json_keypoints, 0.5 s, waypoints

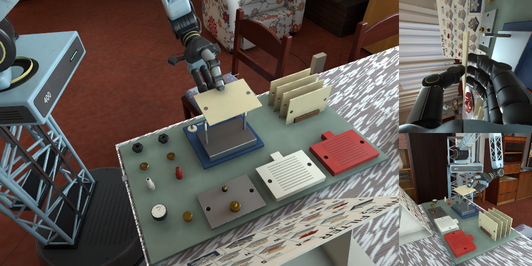R 622 37 213, 40 -87 -30, -12 28 -95, 0, tips 0 -11 175, 30 11 178, 0 10 178, -30 10 178. Base. Camera 630 -607 709, -9 68 -73, 100 3 -9
{"arm": {"points": [574.6, 140.8, 249.5, 623.3, 34.0, 222.7, 620.9, 39.5, 203.6], "thumb": [0.0, -11.3, 175.1], "index": [30.3, 10.6, 177.7], "middle": [0.0, 10.3, 177.7], "ring": [-30.3, 10.3, 177.5]}, "base": [0.0, 0.0, 0.000]}

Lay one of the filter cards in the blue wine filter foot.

{"arm": {"points": [568.0, 138.4, 189.7, 615.9, 30.9, 164.2, 613.5, 36.4, 144.6], "thumb": [0.0, 6.4, 166.3], "index": [30.3, 1.6, 174.2], "middle": [0.0, 1.0, 173.6], "ring": [-30.3, 1.7, 174.1]}, "base": [-0.1, 0.0, 0.000]}
